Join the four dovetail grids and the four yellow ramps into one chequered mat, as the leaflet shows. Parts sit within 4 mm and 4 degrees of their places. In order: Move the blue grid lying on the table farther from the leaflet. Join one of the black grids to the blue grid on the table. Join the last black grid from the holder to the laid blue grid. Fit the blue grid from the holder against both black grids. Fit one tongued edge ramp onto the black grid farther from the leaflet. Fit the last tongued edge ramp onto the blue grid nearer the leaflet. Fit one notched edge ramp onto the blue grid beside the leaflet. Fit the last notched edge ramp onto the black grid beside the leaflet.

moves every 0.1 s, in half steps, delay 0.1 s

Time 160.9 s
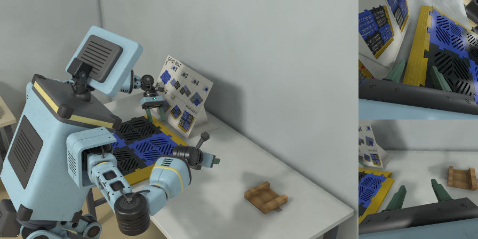C531 R522749591544558569584500446066e457720488 L465788729526567431418477448066e377735749

L487458531e489476505
L487444531e492472506
L488434529e489468505
L491428525500500500500e495468504
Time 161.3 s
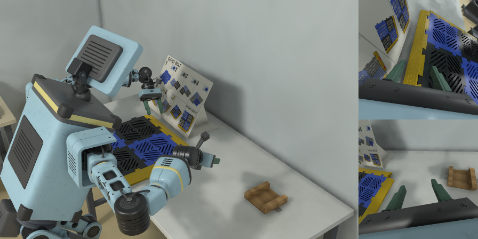C531 R522749591544558569584500446066e457720488 L462778736526567431418478448066e375731750

L491424525e494466502
L491422525
L490424524
L491432519500500500500
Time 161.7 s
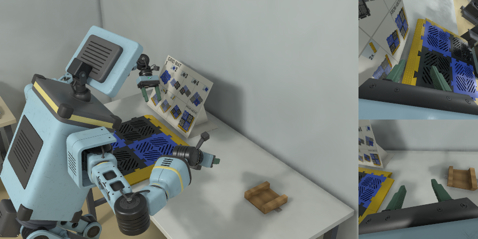C531 R522749591544558569584500446066e457720488 L460762741526567431418478447066e374724750

L494444516
L496464510
L499482507
L499494503
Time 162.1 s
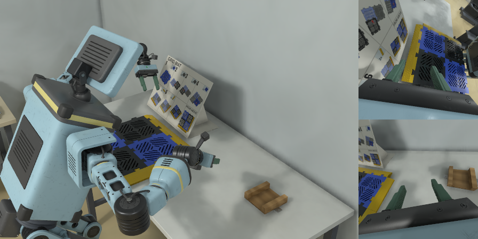C531 R522749591544558569584500446066e457720488 L459750745526567431418478447066e375719750

hold
L500500500
hold
hold
